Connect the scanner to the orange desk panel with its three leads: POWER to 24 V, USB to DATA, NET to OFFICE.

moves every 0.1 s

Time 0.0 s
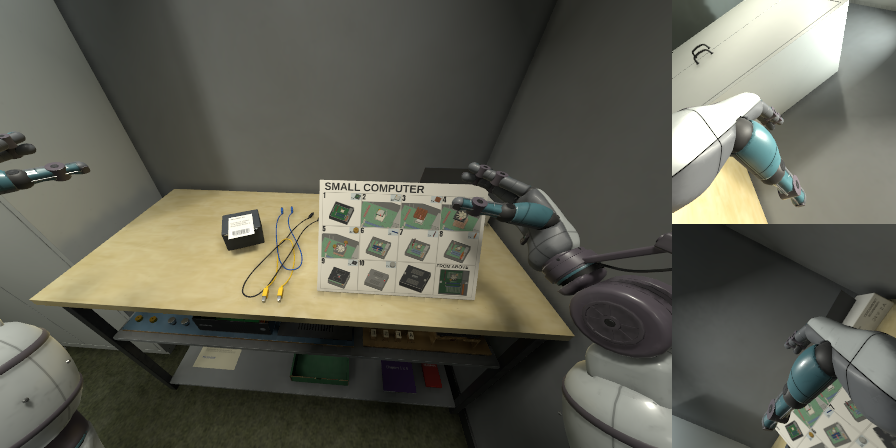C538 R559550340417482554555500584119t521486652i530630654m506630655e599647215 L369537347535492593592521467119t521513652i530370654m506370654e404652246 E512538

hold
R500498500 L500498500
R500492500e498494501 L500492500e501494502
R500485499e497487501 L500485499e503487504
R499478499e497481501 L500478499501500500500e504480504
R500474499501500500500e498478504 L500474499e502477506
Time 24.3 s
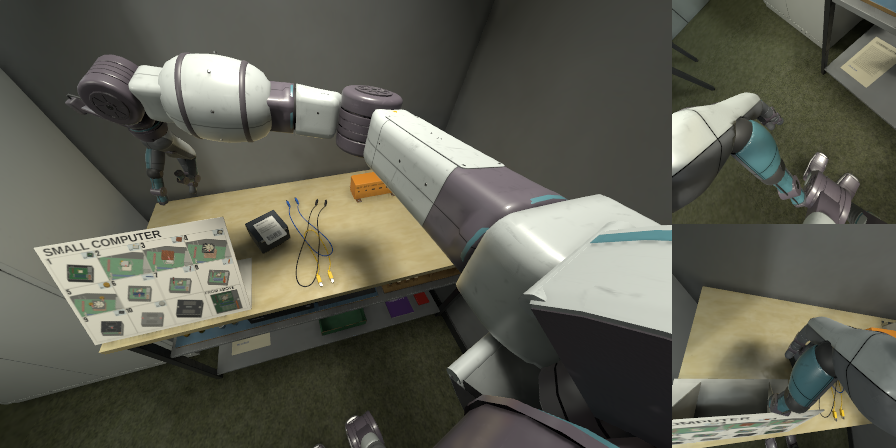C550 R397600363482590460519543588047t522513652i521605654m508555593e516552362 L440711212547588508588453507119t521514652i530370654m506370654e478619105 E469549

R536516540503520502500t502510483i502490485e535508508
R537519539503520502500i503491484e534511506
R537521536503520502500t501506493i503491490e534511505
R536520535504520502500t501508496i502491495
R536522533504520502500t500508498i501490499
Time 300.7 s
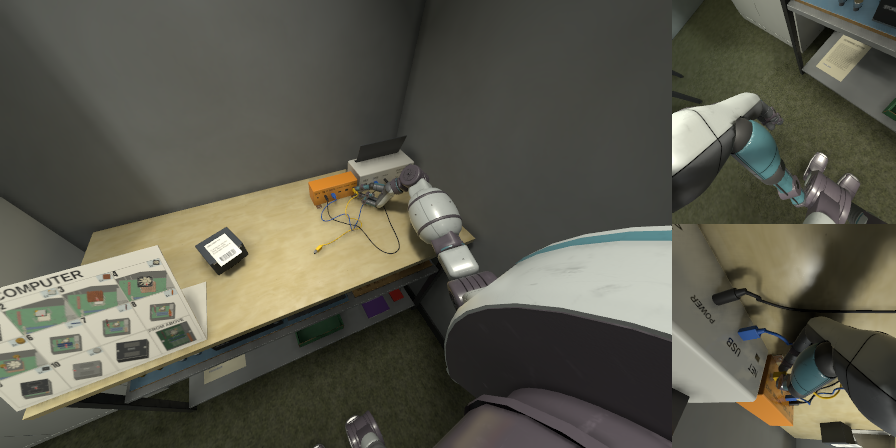C550 R524663438410510542503598482000t519544653i524570656m509556579e587638307 L440711212547588508588453507119t521514652i530370654m506370654e477619105 E469549

hold
hold
R497500502t504514496i503482494
R498500500
Rt504510497i502488496m500499503
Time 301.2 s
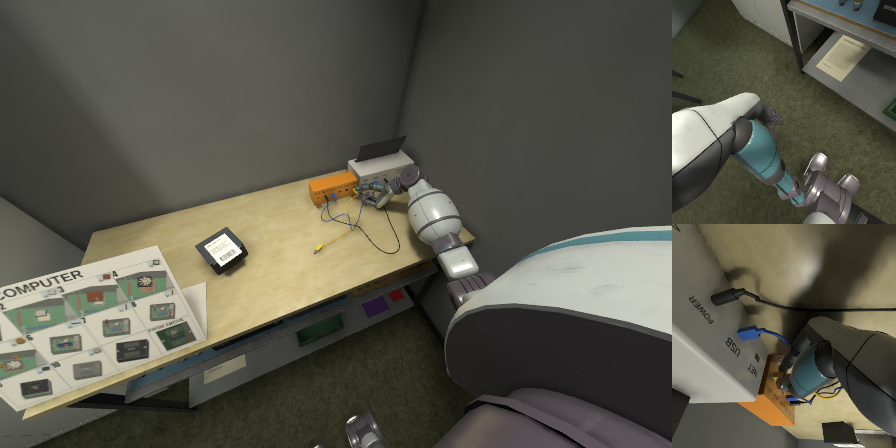C550 R524663438411510544503598482000t519544653i524570656m509556579e587638306 L440711212547588508588453507119t521514652i530370654m506370654e477619105 E469549

Rt503501499i501499498m500500507
R498500501t502495500i499507499m500499512
Rt502494500i499508499m500499511
Rt502494500i499507499m500500507
Rt501497500i499506499m500500504
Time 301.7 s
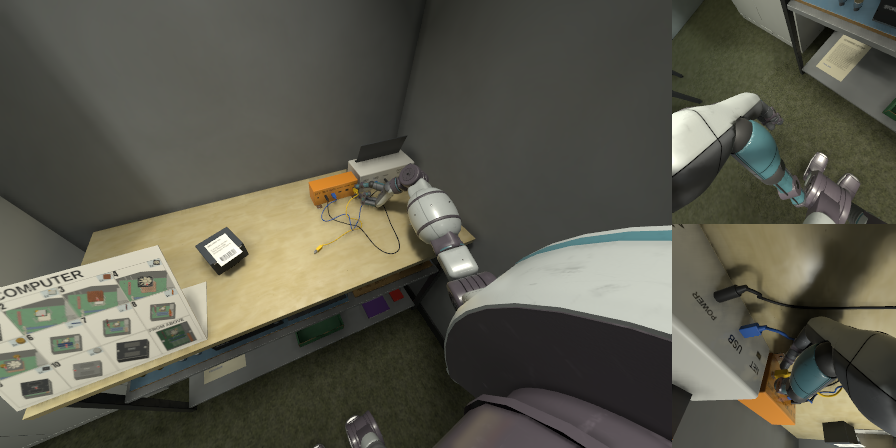C550 R524663439411510544503598483007t521538653i524576654m509554592e587638307 L440711212547588508588453507119t521514652i530370654m506370654e477619105 E469549

Ri499505500
R500504499500500501500t500501500i499505500
Ri499505501m500501501
R501504498i499505501
R502504493i499506501m499501501
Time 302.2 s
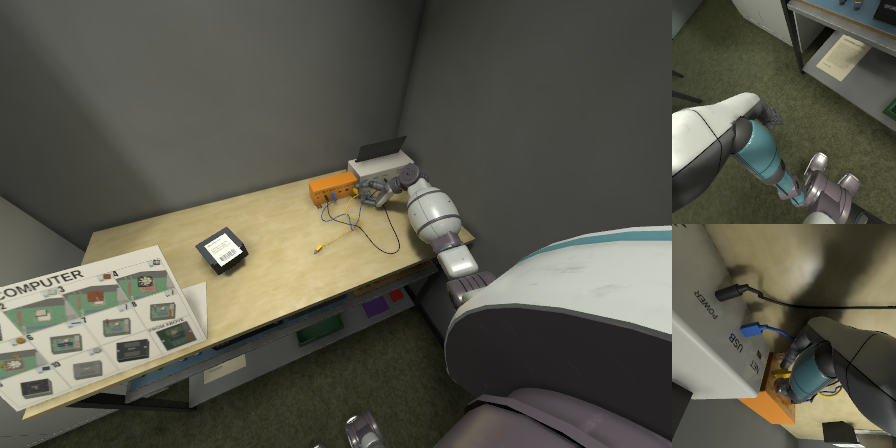C550 R524662439410510543503599483007t522538653i524577654m509554594e587638307 L440711212547588508588453507119t521514652i530370654m506370654e478619105 E469549

R503504488i499505501
R503504486
R502504489i499503501m500501500
Rt500504500i500497500m500500499
R501504497i500496500
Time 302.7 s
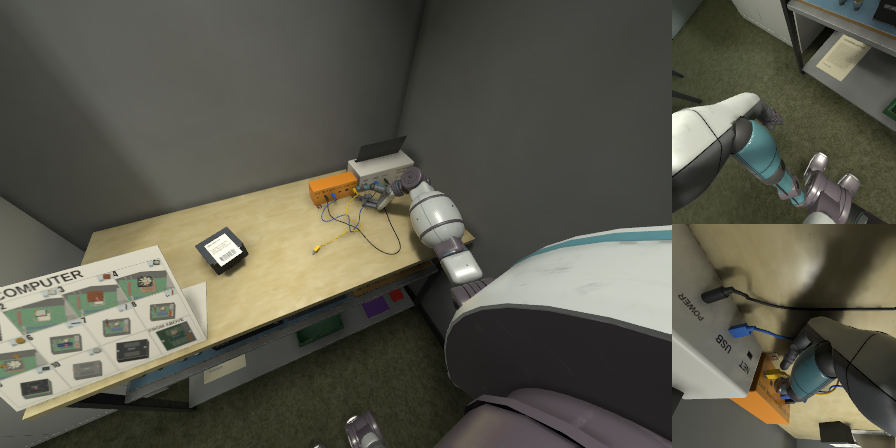C550 R525663435411510544503599483006t522539653i524577655m508554593e589640303 L440711212547588508588453507119t521514652i530370654m506370654e477619105 E469549

Ri500496500
R500503498t499503500i500497500
Rt499503500i500496500
Ri500496500
Rt500504500i500496500
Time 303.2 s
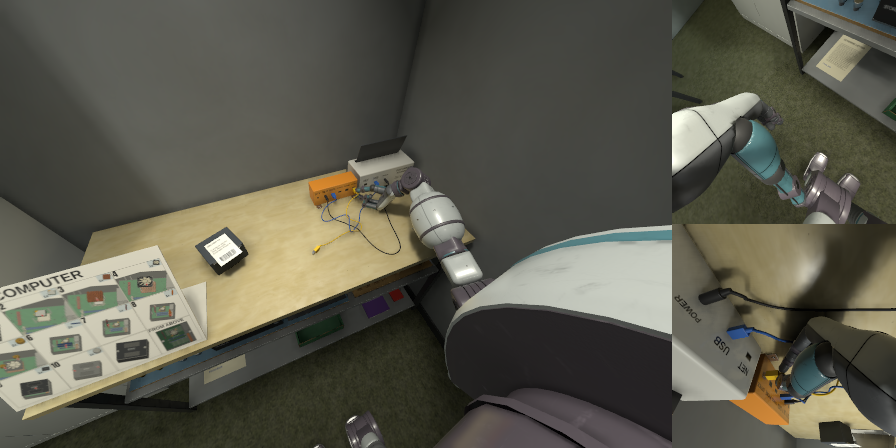C550 R525663434411510544503598483000t521545653i524571655m508553592e589640303 L440711212547588508588453507119t521514652i530370654m506370654e477619105 E469549

Ri500501500
Rt500504500i500501500
Rt501503499i501495499
Rt501507497i502489497m500501498
Rt502512496i503484495m501500496
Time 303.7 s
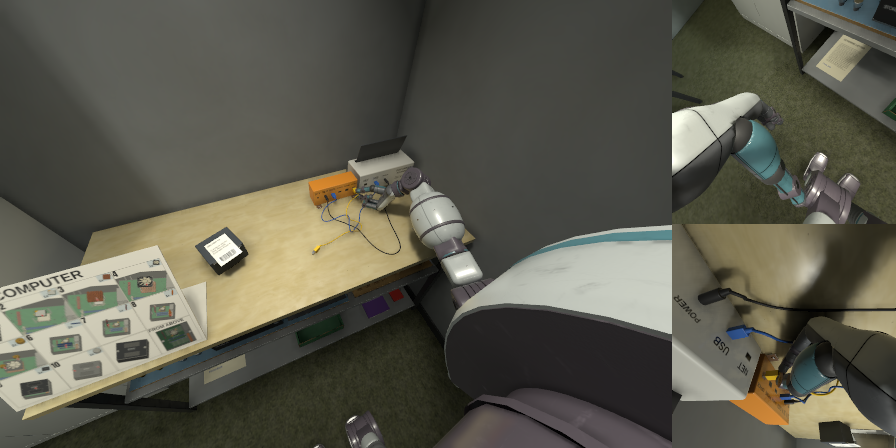C550 R525663434411510543503598483000t521547653i525570655m508553591e589640303 L440711212547588508588453507119t521514652i530370654m506370654e477619105 E469549

Rt502513496i503485495m501500496
Ri502486495m501500496
Rt501511497i501489496m500500496
Rt501507498i500493498m500500496
Rt501505498i501494498m500500496
